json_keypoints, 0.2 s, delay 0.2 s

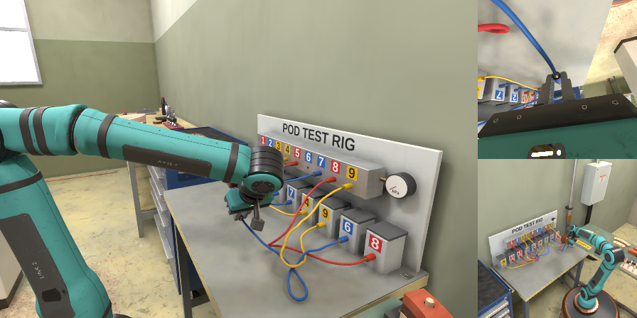R 410 -137 122, 24 58 -78, -92 39 0, 14. Camera -61 -607 479, 68 68 -28, 70 -71 -2
{"arm": {"points": [380.9, -206.1, 215.9, 426.0, -143.6, 122.4, 394.4, -130.2, 122.4]}}

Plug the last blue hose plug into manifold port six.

{"arm": {"points": [379.6, -178.4, 271.3, 437.8, -129.8, 177.8, 422.8, -116.2, 177.7]}}
